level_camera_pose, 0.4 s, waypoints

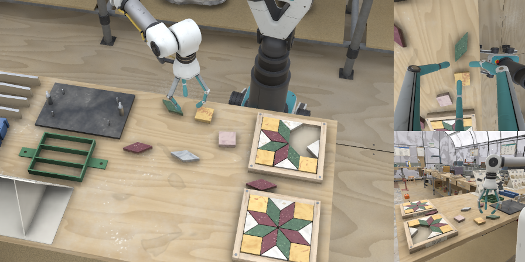R -38 1380 1186, 0 100 0, 76 0 65, 57, tips 0 -35 200, 31 18 200, -30 17 199. Base. Camera 1446, 0 79 61, 100 1 0
R490845546500600500576500565057t500500500i500500500m500500500 B500500500

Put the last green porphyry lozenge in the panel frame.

R477851554501600500578500563058m500500501
